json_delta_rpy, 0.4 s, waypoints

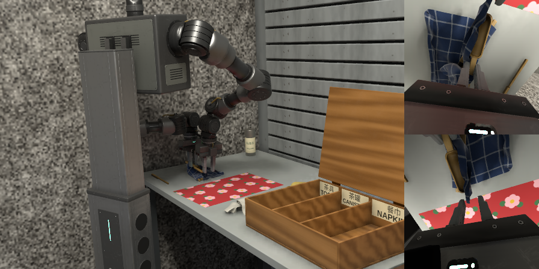R 369 -63 57, 5 12 -99, 90 -44 0, 30. L 411 55 58, -1 -3 -100, -93 38 0, 12. Base. Camera -1255 -1229 639, 79 58 -21, 58 -81 -6

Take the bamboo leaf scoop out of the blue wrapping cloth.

{"right": {"position": {"x": -6.8, "y": -13.7, "z": -17.5}}, "left": {"position": {"x": -0.3, "y": 0.1, "z": 0.1}, "rotation": {"roll": -0.1, "pitch": -0.1, "yaw": 0.2}, "grip": 0.02}}
